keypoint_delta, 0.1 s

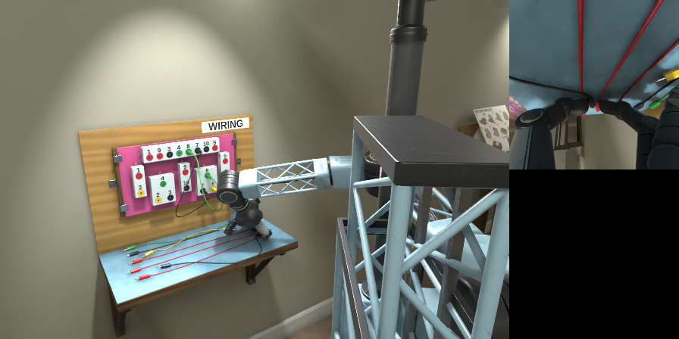R 7 591 1150, 33 82 47, -66 -16 73, 17, tips 0 -21 157, 30 125 157, 0 19 160, -30 125 157. Base. Camera 1342, 0 29 96, 100 1 0

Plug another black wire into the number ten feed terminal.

R501502495496500504502501497t500502501i500500500m500502500 B500500500
